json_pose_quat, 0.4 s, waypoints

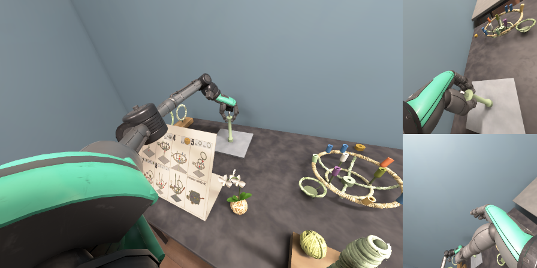R 471 -223 535, 12 99 4, 99 -12 -5, 96, tips 15 -12 123, 21 106 124, 4 106 125, -13 107 122, -28 104 102. L 632 472 151, 0 0 -100, -77 64 0, 11, tips 16 -33 124, 24 -58 125, 6 -60 125, -10 -43 56, -22 -42 51. Base. Head 48 28. Camera 152 68 522, 48 66 -57, 73 -67 -15
{"right": {"position": [0.471, -0.223, 0.535], "rotation": [0.492, -0.530, -0.446, -0.528], "gripper": 0.096, "thumb": [0.015, -0.012, 0.123], "index": [0.021, 0.106, 0.124], "middle": [0.004, 0.106, 0.125], "ring": [-0.013, 0.107, 0.122], "little": [-0.028, 0.104, 0.102]}, "left": {"position": [0.632, 0.472, 0.151], "rotation": [0.002, 0.423, -0.906, 0.002], "gripper": 0.011, "thumb": [0.016, -0.033, 0.124], "index": [0.024, -0.058, 0.125], "middle": [0.006, -0.060, 0.125], "ring": [-0.010, -0.043, 0.056], "little": [-0.022, -0.042, 0.051]}, "base": [0.000, 0.000, 0.000], "head": [0.843, 0.481]}

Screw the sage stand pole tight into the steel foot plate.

{"left": {"position": [0.633, 0.473, 0.152], "rotation": [0.002, 0.674, -0.739, 0.000], "gripper": 0.025, "thumb": [0.015, -0.026, 0.124], "index": [0.024, -0.068, 0.125], "middle": [0.006, -0.068, 0.125], "ring": [-0.010, -0.041, 0.059], "little": [-0.022, -0.040, 0.053]}, "head": [0.842, 0.480]}
